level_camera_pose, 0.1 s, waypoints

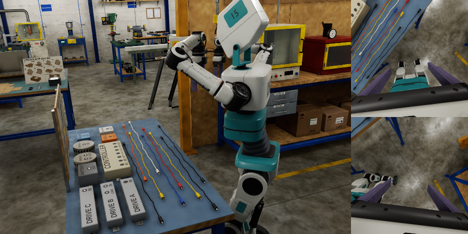R 273 461 1984, 0 100 0, 38 0 93, 128. L 111 397 1590, 0 100 0, 38 0 93, 128. Base. Camera 720, -1 34 94, 100 4 0
R568615746500600500538500593128 L528599648500600500538500593128 B500500500

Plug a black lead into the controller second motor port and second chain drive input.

R569615746500600500538500593128 B558500492
